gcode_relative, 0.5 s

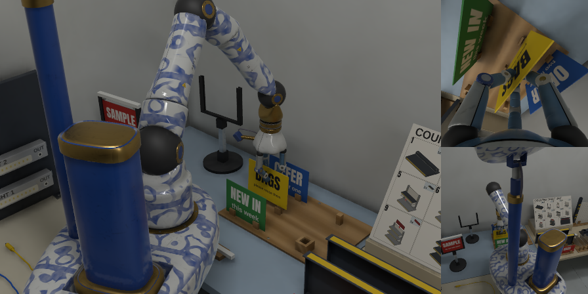R 439 -143 99, -5 2 -100, 89 -45 -5, 0, tips 0 -6 146, 5 5 145, -4 5 146. Base. Camera -1015 -550 1071, 81 30 -50, 33 -94 -4

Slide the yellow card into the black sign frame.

G91 G1 X19.5 Y18.7 Z101.4 A-0.8 B-0.9 C1.5 S52.8
